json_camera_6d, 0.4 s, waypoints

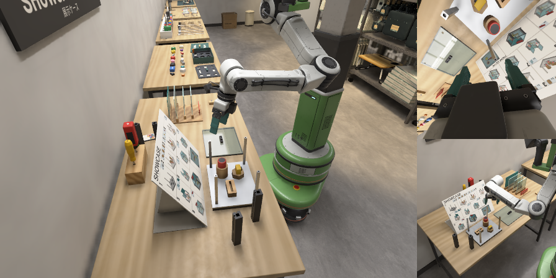R 41 -54 956, -18 79 58, -46 46 -76, 82. Base. Camera 768, -4 -80 -60
{"arm": {"position": [0.041, -0.054, 0.956], "rotation": [0.870, 0.406, -0.280, -0.459, 0.458, -0.761], "gripper": 0.082}, "base": [0.000, 0.000, 0.000]}

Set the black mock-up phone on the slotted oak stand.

{"arm": {"position": [-0.019, -0.076, 0.998], "rotation": [0.609, 0.460, -0.647, -0.793, 0.312, -0.524], "gripper": 0.082}, "base": [0.000, 0.000, 0.000]}
